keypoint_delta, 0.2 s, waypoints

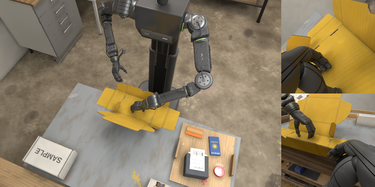R -132 1195 881, 56 77 -30, -34 -12 -93, 70, tips 13 -2 104, 18 81 105, 3 81 105, -10 81 102, -23 82 89. L -26 1234 642, 0 100 0, 96 0 -29, 44, tips 13 -11 105, 17 -66 105, 4 -69 105, -11 -68 102, -23 -70 92. Base. Camera 2109, -1 85 53, 100 1 0

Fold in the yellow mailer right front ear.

R505507499501502495491498490t500500500i500500500m500500500r500501500l500500500 L503510500507500499497501502t501505500i500498500m500504501r500500500l500500500 B500500500
